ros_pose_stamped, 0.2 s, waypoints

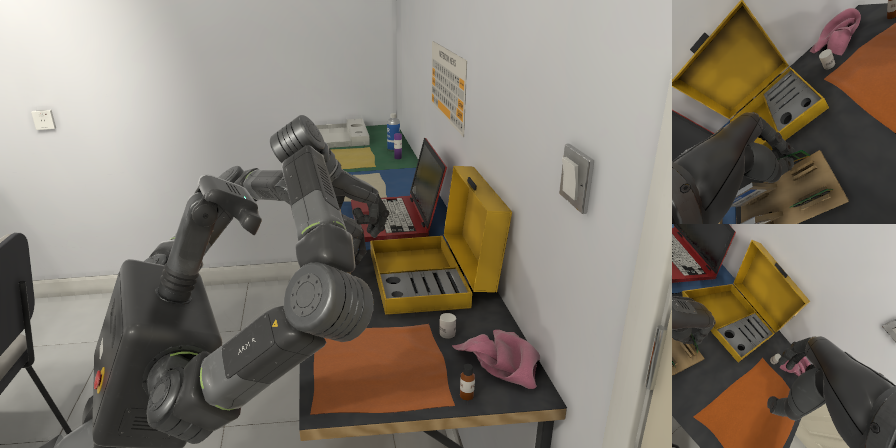R 496 -84 248, 0 0 -100, 100 0 0, 52, tips 15 13 124, 24 80 126, 6 80 125, -10 40 66, -21 39 60. L 546 105 75, 0 -1 -100, -94 35 -1, 0, tips 14 -38 124, 23 -50 125, 6 -53 125, -10 -41 57, -21 -41 52. Base. Camera 140 -999 713, 30 86 -41, 94 -35 -5
right_pose: {position: {x: 0.4962, y: -0.0837, z: 0.2484}, orientation: {x: -0.707, y: -0.707, z: 0.001, w: 0.000}}
right_gripper: {position: 0.0520}
right_thumb: {thumb_x: 0.0152, thumb_y: 0.0132, thumb_z: 0.1244}
right_index: {index_x: 0.0239, index_y: 0.0803, index_z: 0.1256}
right_middle: {middle_x: 0.0060, middle_y: 0.0802, middle_z: 0.1253}
right_ring: {ring_x: -0.0097, ring_y: 0.0399, ring_z: 0.0665}
right_little: {little_x: -0.0208, little_y: 0.0390, little_z: 0.0600}
left_pose: {position: {x: 0.5459, y: 0.1053, z: 0.0746}, orientation: {x: 0.572, y: -0.820, z: 0.005, w: 0.001}}
left_gripper: {position: 0.0000}
left_thumb: {thumb_x: 0.0141, thumb_y: -0.0376, thumb_z: 0.1242}
left_index: {index_x: 0.0233, index_y: -0.0495, index_z: 0.1253}
left_middle: {middle_x: 0.0065, middle_y: -0.0535, middle_z: 0.1246}
left_ring: {ring_x: -0.0099, ring_y: -0.0408, ring_z: 0.0573}
left_little: {little_x: -0.0214, little_y: -0.0407, little_z: 0.0520}
base: {forward: 0.0000, left: 0.0000, turn_left: 0.000}

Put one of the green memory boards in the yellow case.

right_pose: {position: {x: 0.4966, y: -0.0838, z: 0.2481}, orientation: {x: -0.707, y: -0.707, z: 0.002, w: 0.000}}
right_gripper: {position: 0.0518}
right_thumb: {thumb_x: 0.0153, thumb_y: 0.0129, thumb_z: 0.1245}
right_index: {index_x: 0.0239, index_y: 0.0802, index_z: 0.1256}
right_middle: {middle_x: 0.0060, middle_y: 0.0804, middle_z: 0.1254}
right_ring: {ring_x: -0.0097, ring_y: 0.0397, ring_z: 0.0664}
right_little: {little_x: -0.0206, little_y: 0.0390, little_z: 0.0601}
left_pose: {position: {x: 0.5771, y: 0.0850, z: 0.0837}, orientation: {x: 0.575, y: -0.818, z: 0.009, w: 0.009}}
left_thumb: {thumb_x: 0.0171, thumb_y: -0.0532, thumb_z: 0.1184}
left_index: {index_x: 0.0225, index_y: -0.0458, index_z: 0.1228}
left_middle: {middle_x: 0.0061, middle_y: -0.0494, middle_z: 0.1225}
left_ring: {ring_x: -0.0099, ring_y: -0.0408, ring_z: 0.0572}
left_little: {little_x: -0.0212, little_y: -0.0408, little_z: 0.0515}
base: {forward: -0.0001, left: -0.0001, turn_left: 0.000}
